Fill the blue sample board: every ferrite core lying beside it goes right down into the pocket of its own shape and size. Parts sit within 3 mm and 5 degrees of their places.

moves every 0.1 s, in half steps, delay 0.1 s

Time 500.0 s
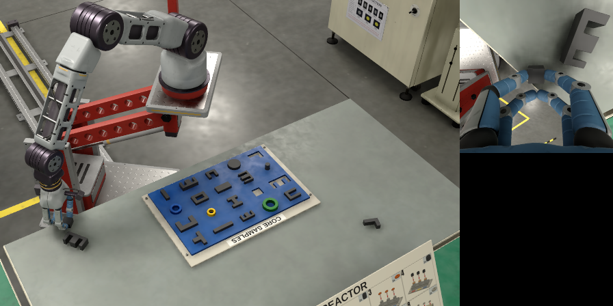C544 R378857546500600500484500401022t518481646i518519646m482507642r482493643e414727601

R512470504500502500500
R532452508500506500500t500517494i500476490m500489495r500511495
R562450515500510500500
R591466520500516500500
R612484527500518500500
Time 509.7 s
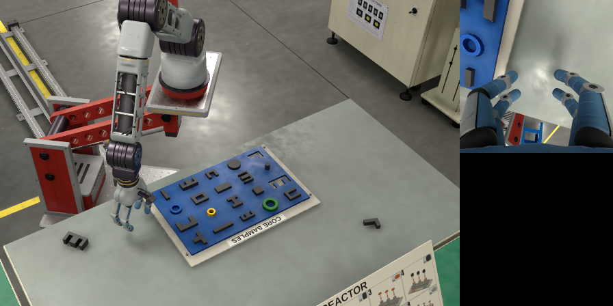C544 R430849542500600500446500416058t518463646i518537646m482537646r482463647e444713599

R378502448499484502500
R384504451499484502500
R397506455500486500500
R425508467500490500500
R456508481
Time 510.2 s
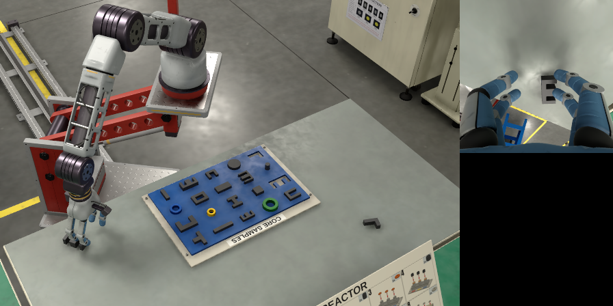C544 R400849529500600501459501409058t518463646i518537646m482537646r482463647e428725595

R481508493499498502500
hold
hold
hold
hold
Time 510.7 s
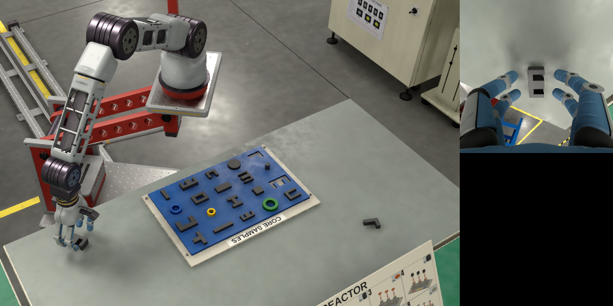C544 R394851527500600500461500408058t518463646i518537646m482537646r482463647e425729593

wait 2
R500516500t500502500i500498500m500497500r500503500
R499532502t500506500i500494500m500494500r500506500
R499536502t500509500i500491500m500491500r500509500
R500524500t500511500i500489500m500489500r500511500
R501512498t500511500i500489500m500489500r500512500
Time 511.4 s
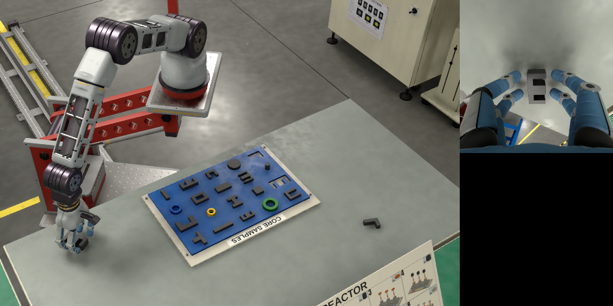C544 R394856527500600500461500408045t518470646i518530646m482530647r482470647e424732592

Rt500502500i500497500m500497499r500504499
Rt500507498i500490498m500489497r500511497
Rt500512496i500482494m500481494r500519493
Rt500516495i500478492m500477492r500523491
Rt500514495
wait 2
R500490500
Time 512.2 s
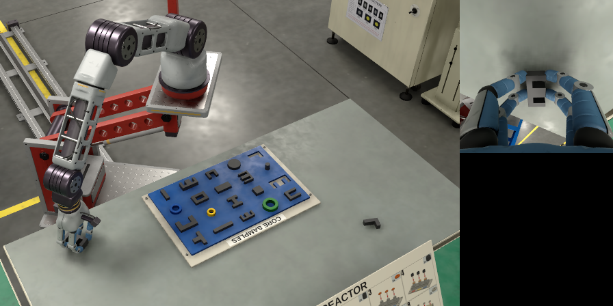C544 R394857527500600500461500408027t518479646i518521646m482521646r482479646e424733592

R504478502
R520460508498496499500
R543450518500492500500
R574456532500486500500
R599476543500482500500
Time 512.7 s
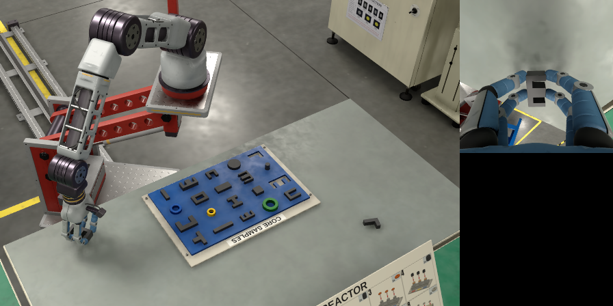C544 R400849529500600500464500407027t518479646i518521646m482521646r482479646e427726594

R615490549500480500500
R618496550500478500500
R618498550503478499500
R618498550503478499500
R619498549501478498500
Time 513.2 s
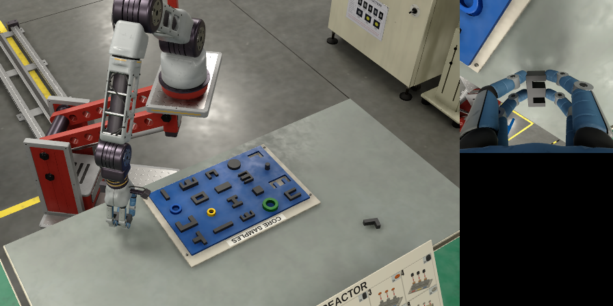C544 R431848543500600500484500401027t518479646i518521646m482521646r482479646e445711600

R618498550500478500500
R616500549500478500500
R618500550501478498500
R618498550501478498500
R618498550501478498500
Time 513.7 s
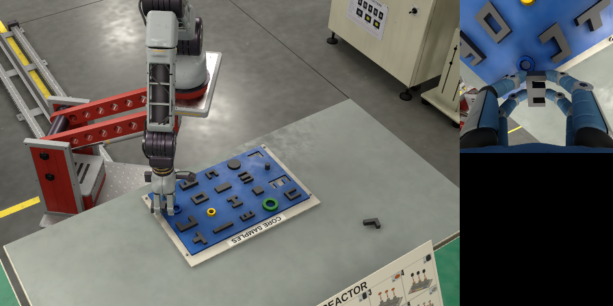C544 R458848554500600500501500400027t518479646i518521646m482521646r482479646e459706604

R617498548500478500500
R616500549501478498500
R618500550501478498500
R616498549501478498500
R619498549500478500500
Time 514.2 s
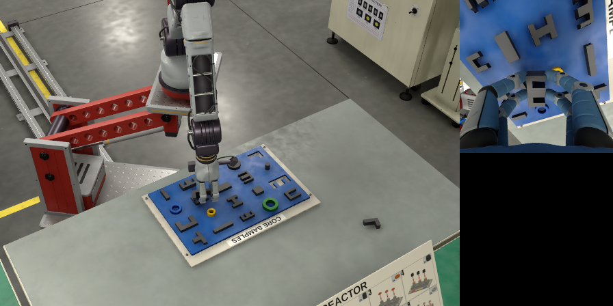C544 R488848566500600500520500402027t518479646i518521646m482521646r482479646e477702609

R617498548500478500500
R618500550501478498500
R616500549501478498500
R618500550501478498500
R617500548500478500500
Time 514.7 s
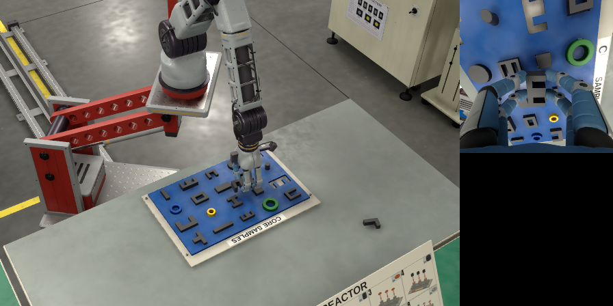C544 R518848579500600500539500408027t518479646i518521646m482521646r482479646e495701617

R614502546500478500500
R606508544501480498500
R580516533501486498500
R550522521501490498500
R522520509
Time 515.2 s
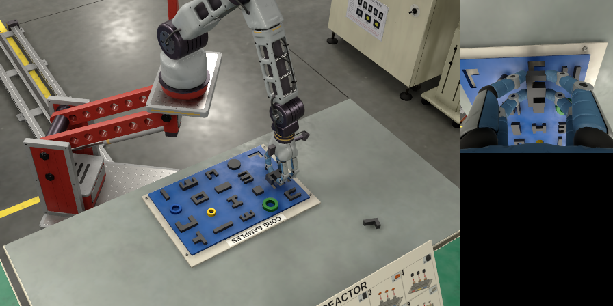C544 R543850589500600500553500415027t518479646i518521646m482521646r482479646e511704624

R507512504
R500506500
hold
hold
hold
hold
